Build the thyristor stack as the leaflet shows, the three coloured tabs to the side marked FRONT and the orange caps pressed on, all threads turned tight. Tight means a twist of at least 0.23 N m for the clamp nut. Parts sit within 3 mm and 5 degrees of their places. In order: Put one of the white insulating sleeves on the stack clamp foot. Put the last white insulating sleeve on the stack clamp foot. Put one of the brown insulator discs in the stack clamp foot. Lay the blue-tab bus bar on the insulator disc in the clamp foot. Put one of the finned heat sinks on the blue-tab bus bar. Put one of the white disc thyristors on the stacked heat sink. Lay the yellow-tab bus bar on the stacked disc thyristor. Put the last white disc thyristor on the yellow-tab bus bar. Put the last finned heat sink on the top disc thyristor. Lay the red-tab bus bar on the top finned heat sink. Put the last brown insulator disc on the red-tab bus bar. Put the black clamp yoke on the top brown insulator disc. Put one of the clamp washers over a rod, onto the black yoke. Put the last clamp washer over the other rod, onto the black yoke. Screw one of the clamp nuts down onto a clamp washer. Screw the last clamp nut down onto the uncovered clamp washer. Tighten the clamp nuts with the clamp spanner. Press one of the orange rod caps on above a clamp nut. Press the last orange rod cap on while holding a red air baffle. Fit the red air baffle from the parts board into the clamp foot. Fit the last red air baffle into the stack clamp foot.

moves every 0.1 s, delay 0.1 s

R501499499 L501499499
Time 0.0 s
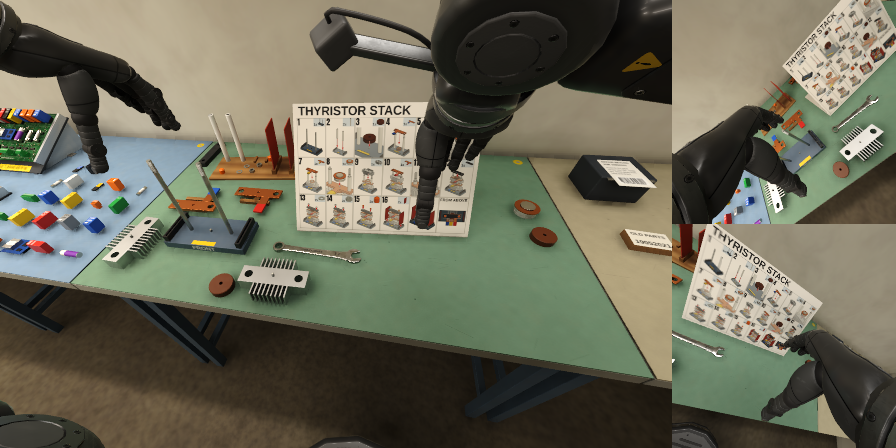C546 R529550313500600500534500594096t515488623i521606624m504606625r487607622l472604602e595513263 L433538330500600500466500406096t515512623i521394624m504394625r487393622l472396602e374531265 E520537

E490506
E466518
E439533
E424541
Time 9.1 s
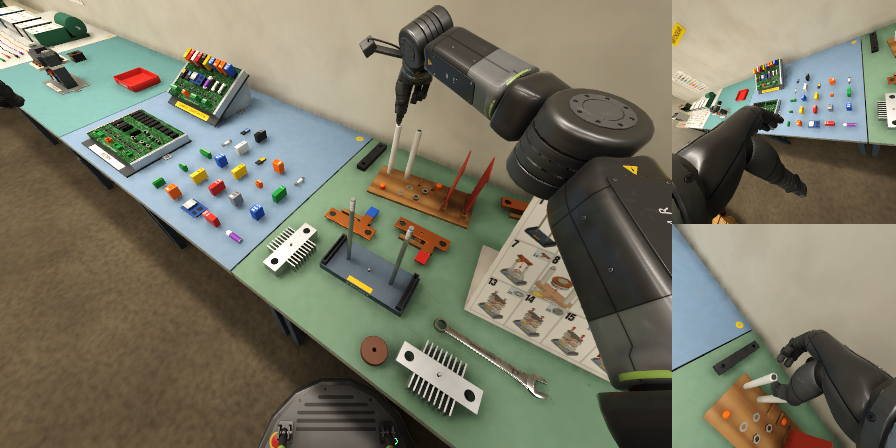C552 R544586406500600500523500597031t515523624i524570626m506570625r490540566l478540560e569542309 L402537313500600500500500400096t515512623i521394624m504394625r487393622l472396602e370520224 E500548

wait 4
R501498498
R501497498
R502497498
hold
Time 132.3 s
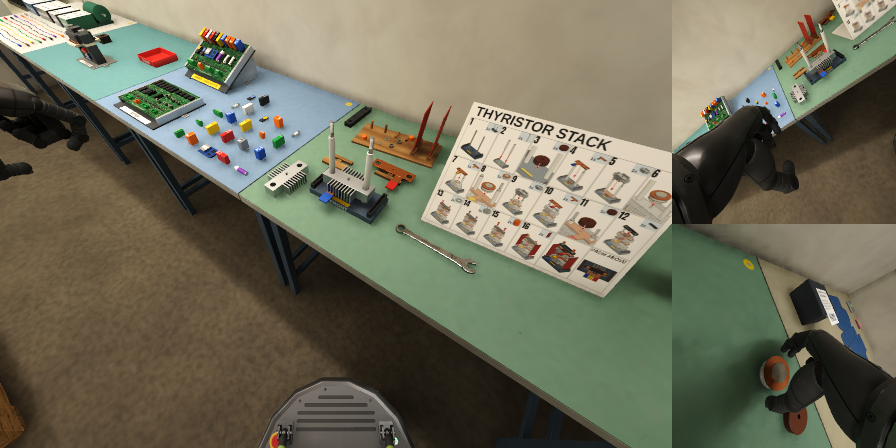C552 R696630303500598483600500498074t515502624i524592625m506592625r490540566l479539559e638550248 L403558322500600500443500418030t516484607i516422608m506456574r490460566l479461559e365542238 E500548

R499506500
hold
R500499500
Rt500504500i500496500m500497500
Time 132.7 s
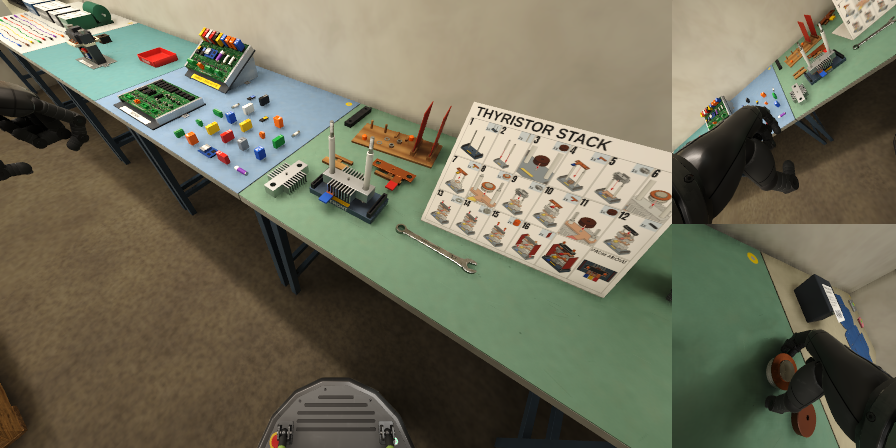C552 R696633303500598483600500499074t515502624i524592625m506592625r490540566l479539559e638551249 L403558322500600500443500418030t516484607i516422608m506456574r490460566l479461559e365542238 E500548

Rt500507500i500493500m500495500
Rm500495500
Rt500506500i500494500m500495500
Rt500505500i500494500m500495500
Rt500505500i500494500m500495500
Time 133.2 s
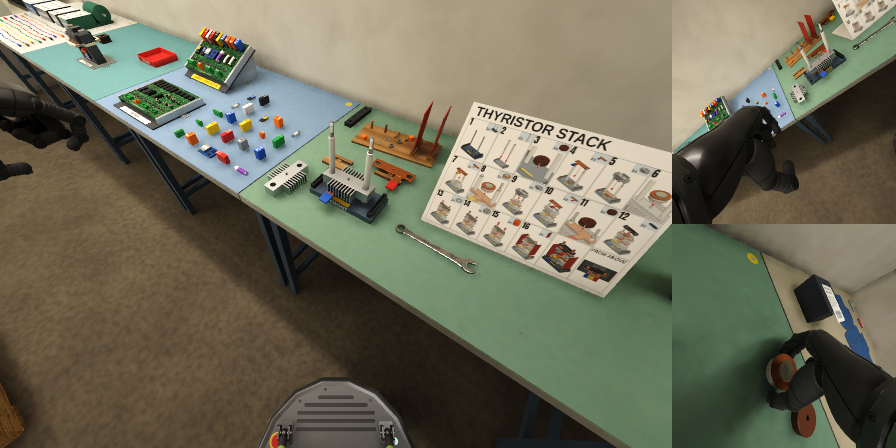C552 R696633304500598483600500499060t515509624i524584625m506586625r490540566l479539559e638551249 L403558322500600500443500418030t516484607i516422608m506456574r490460566l479461559e365542238 E500548

Rt500505500i500494500m500495500
Rt500504500i500495500m500495500
Rt500504500i500500501m500495500
Rt500504500i500501500m500495500
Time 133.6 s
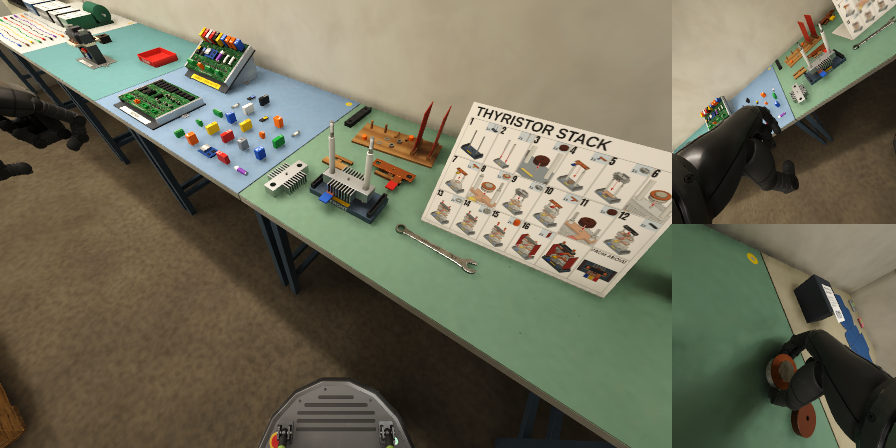C552 R696633304500598483600500499050t515514624i524579625m506580625r490540566l479539559e638551249 L403558322500600500443500418030t516484607i516422608m506456574r490460566l479461559e365542238 E500548

Rt500499500i499500500m501500500
Rt500507499i499495499m500497499r500500499
Rt501515498i499491499m500493498r500500497l501500498
Rt501521497i499490499m500490498
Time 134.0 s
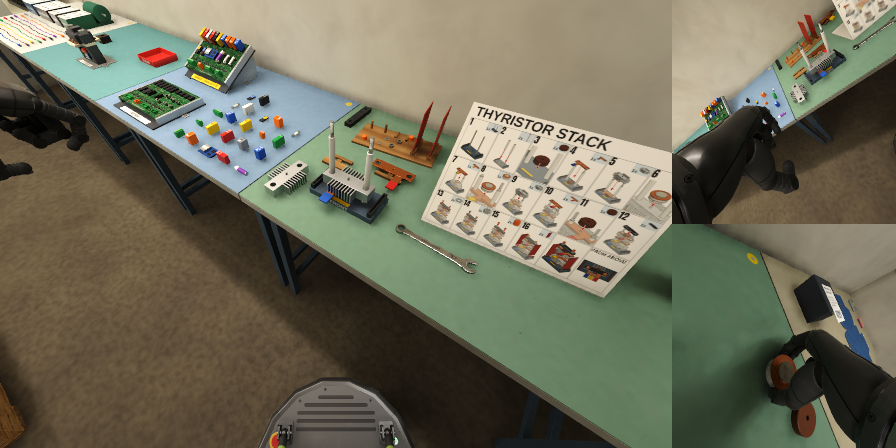C552 R696633304500598483600500499049t515515624i523578625m506579625r490540566l479539559e638551249 L403558322500600500443500418030t516484607i516422608m506456574r490460566l479461559e365542238 E500548

Rm500491498r500500497l501501497
Rt501520497i499489499m500489498r500500497l501500497
Rr500500497
R500494500r500500497l500500498
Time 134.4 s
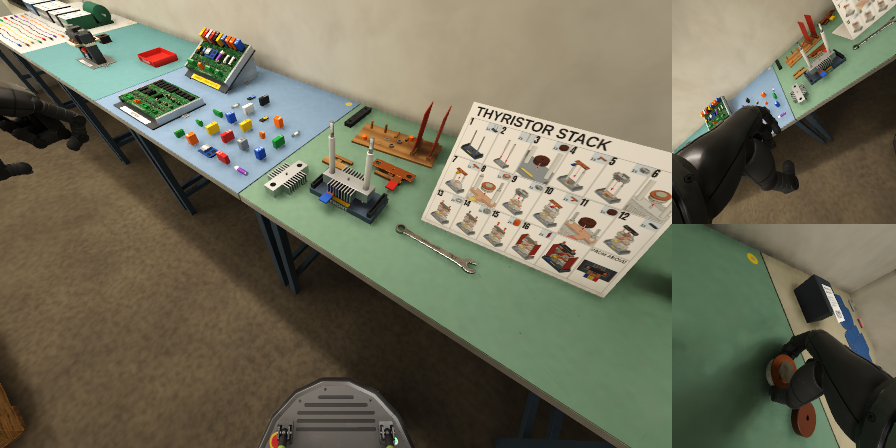C552 R696633304500598483600500499045t515517624i524577625m506577625r490540562l479539556e638550249 L403558322500600500443500418030t516484607i516422608m506456574r490460566l479461559e365542238 E500548

R500489500t501520496r500500497l500500498
R503482501
R504478502r500501498l500501498
R506477503
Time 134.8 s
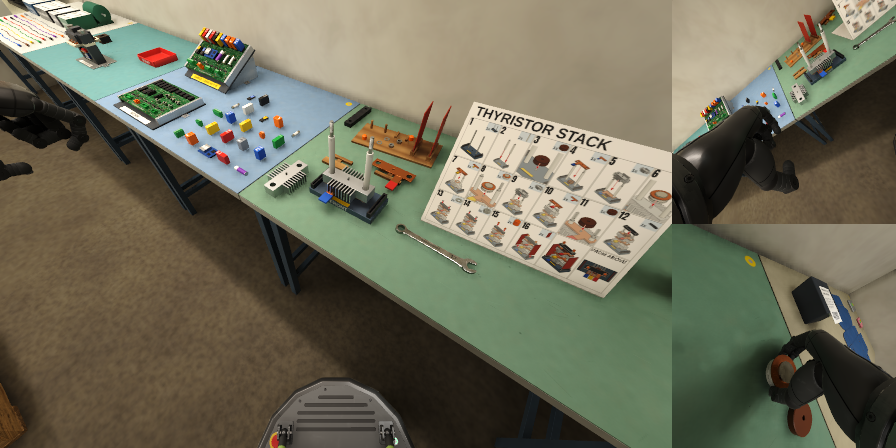C552 R697629304500598483600500499045t515517624i524576626m506577626r491540559l479539553e638549247 L403558322500600500443500418030t516484607i516422608m506456574r490460566l479461559e365542238 E500548

R507480502
R507485502r499501499l500501499
R505489501
R502493501
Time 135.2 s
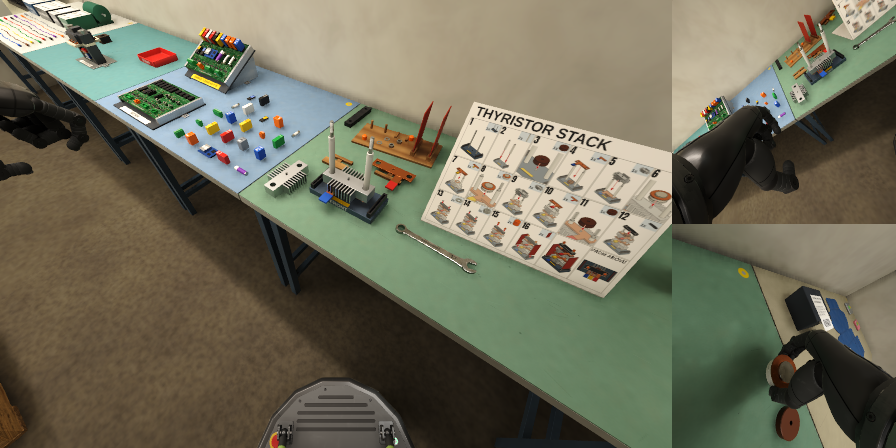C552 R700623304500599483600500498045t515517624i524576626m506577626r490541558l479540552e638549247 L403558322500600500443500418030t516484607i516422608m506456574r490460566l479461559e365542238 E500548

Rr500501499l500501499
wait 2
Rr500502499
R499498500
hold
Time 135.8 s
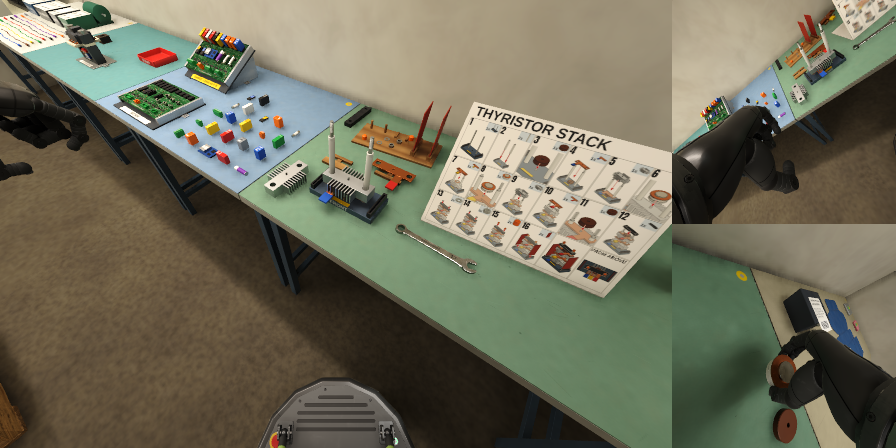C552 R700622305500598483600500499045t515517624i524576626m506577626r490543556l478542551e638549248 L403558322500600500443500418030t516484607i516422608m506456574r490460566l479461559e365542238 E500548

hold
R502487499
R504475498
R505458499500499500500
R503448499500497500500
R501440500500496500500
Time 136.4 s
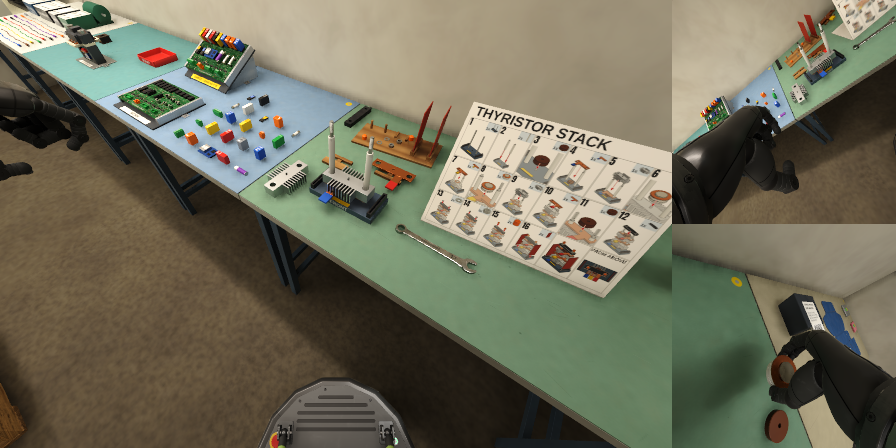C552 R702612304500598483600500499044t515517624i524575626m506578626r490543556l478542551e638547244 L403558322500600500443500418030t516484607i516422608m506456574r490460566l479461559e365542238 E500548

R498439500500496500500
R491438503500495500500i499494498m500488496
R482441506500494500500
R469450512499492500500
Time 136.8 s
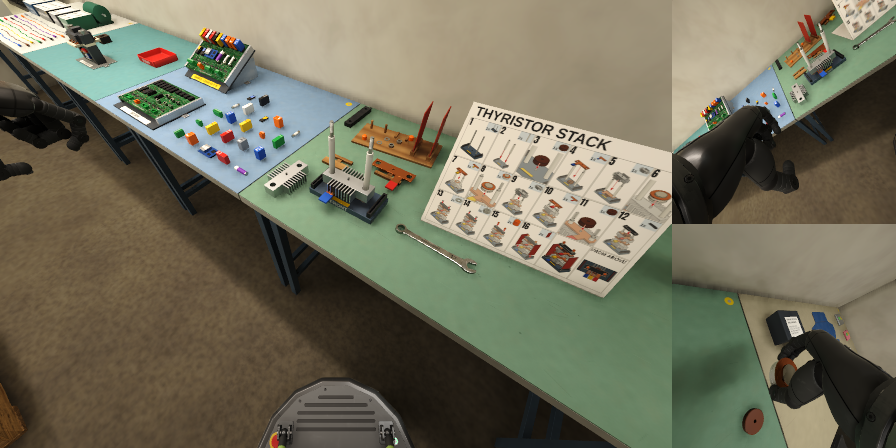C552 R701589305501599483600500505042t516518624i523572625m506578626r490543556l478542551e639545240 L403558322500600500443500418030t516484607i516422608m506456574r490460566l479461559e365542238 E500548

R457462517499492500500
R448476521499492500500
R444486522500492500500
R443493523500492500500
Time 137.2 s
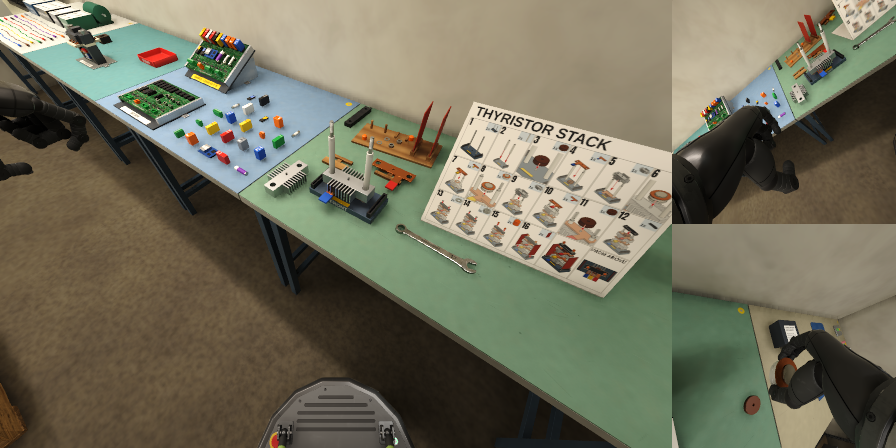C552 R687577310503598483599500515042t516518624i523572624m506578625r490543556l478542551e639544240 L403558322500600500443500418030t516484607i516422608m506456574r490460566l479461559e365542238 E500548

R442496524500493500500
R442497524500493500500
R442497523500493501500e496490516
R441496523500492501500e494488519
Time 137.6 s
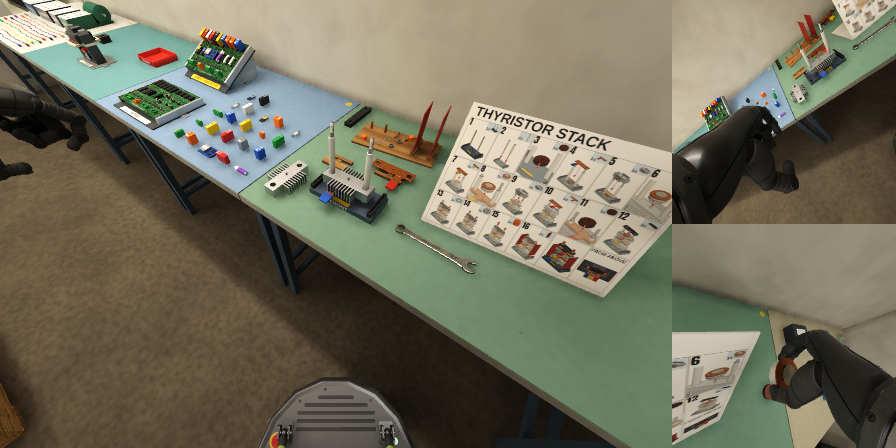C552 R666575319505599484597499524042t516518624i523572624m506578625r490543556l478542551e639543243 L403558322500600500443500418030t516484607i516422608m506456574r490460566l479461559e365542238 E500548

R442496523500493501500e493486523
R442496523500493500500
R443495523500493500500
R443496522499492500500
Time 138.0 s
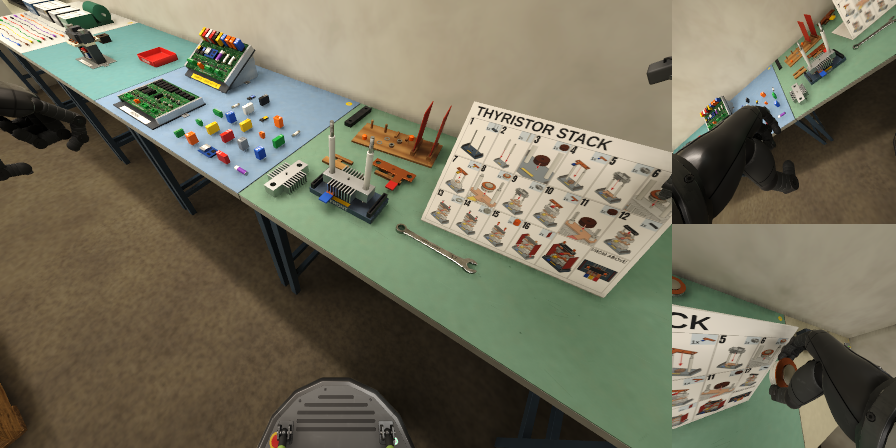C552 R641574329507599485594499535042t516518624i523572624m506578625r490543556l478542551e636537253 L403557322500600500443500418030t516484607i516422608m506456574r490460566l479461559e365542238 E500548

R443497522500492501500i500496500
R443496522500493501500
R443496523500493501500
R443496523500493500500
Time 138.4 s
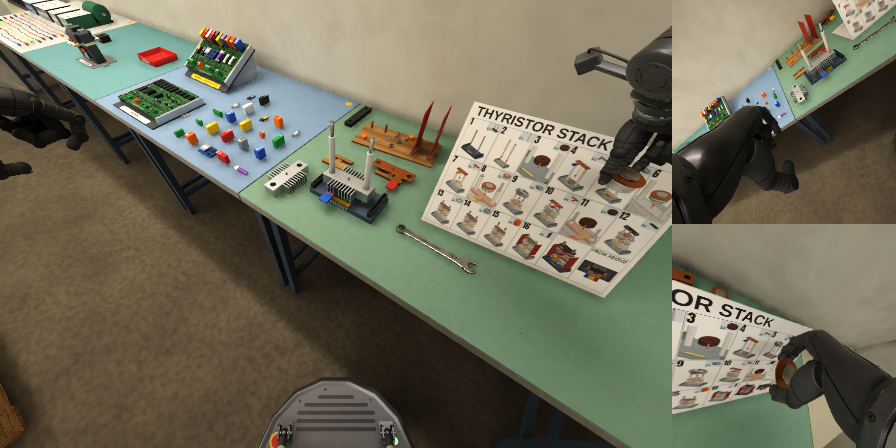C552 R622573336508599485590499543042t516518624i524573625m506578625r490543556l478542551e632534262 L403558322500600500443500418030t516484607i516422608m506456574r490460566l479461559e365542238 E500548

R442496523500492500500e475486535
R443496522500493500500e472486535
R443496522500493500500e468480533
R443496522500493500500e466480531
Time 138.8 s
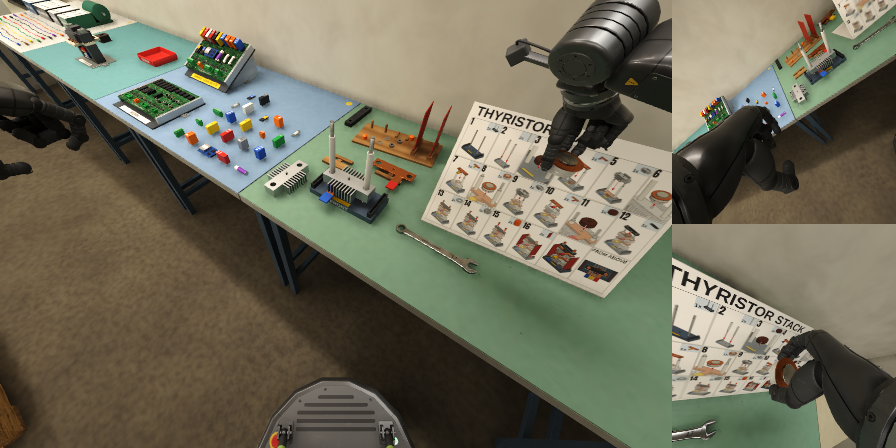C552 R598572346510598486585499552042t516518624i524573625m506578625r490543556l478542551e619528279 L403558322500600500443500418030t516484607i516422608m506456574r490460566l479461559e366542237 E500548

R443496522500492500500
R444495521500492501500
R444496521500492501500e460488527
R444496521501493500500e456486525
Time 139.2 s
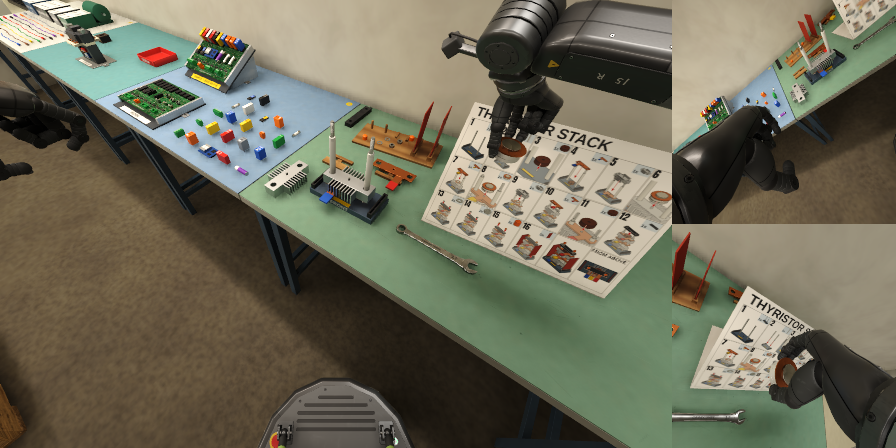C552 R576572355511598486580500560042t516518624i524573625m506578625r490543556l478542551e605523291 L403558322500600500443500418030t516484607i516422608m506456574r490460566l479461559e366542237 E500548

R444496522501493500500e453488524
R444496522501493500500
R444496522500492500500t499518496
R444496521500492500500
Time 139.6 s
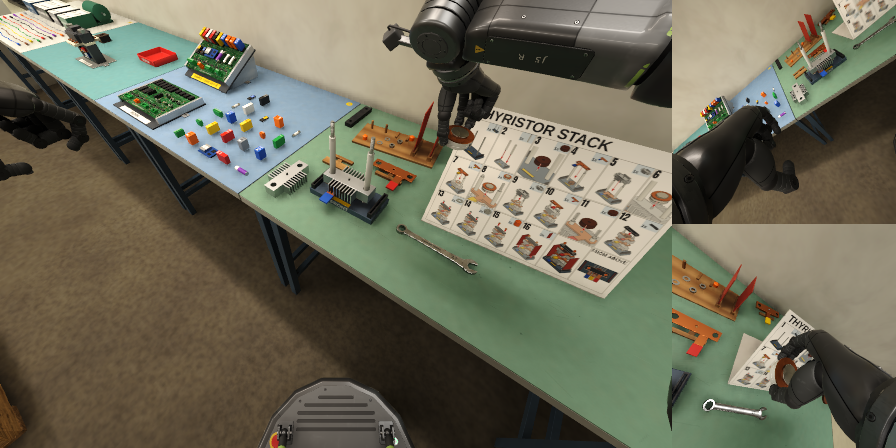C552 R555571364512598488574499568042t516518624i524573625m506578625r490543556l478542551e587520300 L403558322500600500443500418030t516484607i516422608m506456574r490460566l479461559e366542237 E500548

R444496521500493501500
R445496521501493501500
R445496521501493500500
R445495521501492500500
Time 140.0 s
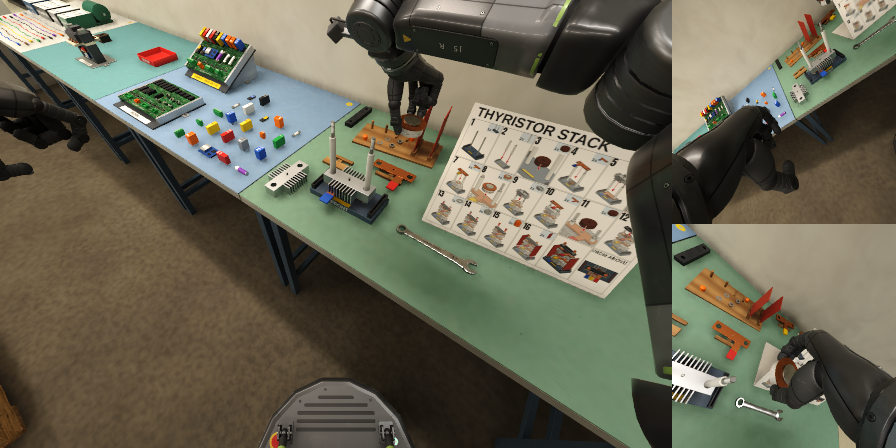C552 R536570371513598488568500574042t515519624i524573625m507578625r490543556l478542551e572521304 L403558322500600500443500418030t516484607i516422608m506456574r490460566l479461559e366542237 E500548

R447496520501493500500e438516505
R457501516501494500500e448521503
R469506511501496500500e459520500
R483509507
